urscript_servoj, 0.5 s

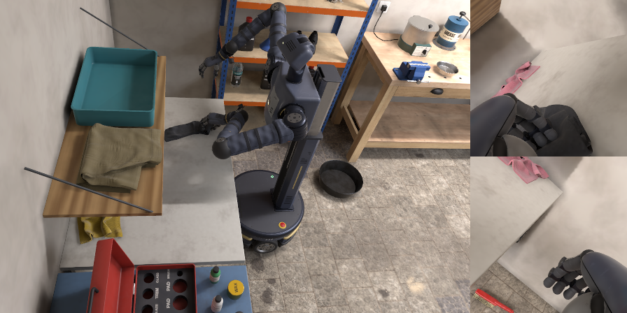R joints 14 121 -48 127 52 -10 55, 395 -441 895, 9 1 -100, 99 10 9, 55, tips 15 12 124, 21 82 125, 4 82 125, -13 82 122, -27 84 109. L joints 74 12 -110 124 7 -89 100, 406 -81 824, 31 -13 -94, -87 36 -34, 25, tips 16 -28 124, 21 -67 125, 4 -69 125, -13 -66 121, -27 -69 109. Torso joints 629. Base. Camera 597 1382 2204, -17 -66 -73, -99 10 13
servoj([0.2410, 2.1055, -0.8358, 2.2147, 0.9109, -0.1721, 0.9553]) # right
rq_move(109) # right
set_thumb([0.015, 0.012, 0.124]) # right
set_index([0.021, 0.082, 0.125]) # right
set_middle([0.004, 0.082, 0.125]) # right
set_ring([-0.013, 0.082, 0.122]) # right
set_little([-0.027, 0.084, 0.109]) # right
servoj([1.2910, 0.2067, -1.9187, 2.1611, 0.1255, -1.5480, 1.7499]) # left
rq_move(189) # left
set_thumb([0.016, -0.028, 0.124]) # left
set_index([0.021, -0.067, 0.125]) # left
set_middle([0.004, -0.069, 0.125]) # left
set_ring([-0.013, -0.066, 0.121]) # left
set_little([-0.027, -0.069, 0.109]) # left
set_torso([0.629])
set_base([0.000, 0.000, 0.0000])

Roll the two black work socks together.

servoj([0.2396, 2.1053, -0.8350, 2.2140, 0.9113, -0.1719, 0.9550]) # right
set_index([0.021, 0.082, 0.126]) # right
servoj([1.2903, 0.2073, -1.9143, 2.1363, 0.1271, -1.5239, 1.7431]) # left
rq_move(255) # left
set_thumb([0.016, -0.047, 0.119]) # left
set_index([0.020, -0.056, 0.122]) # left
set_middle([0.004, -0.060, 0.123]) # left
set_ring([-0.013, -0.060, 0.122]) # left
set_little([-0.028, -0.062, 0.110]) # left
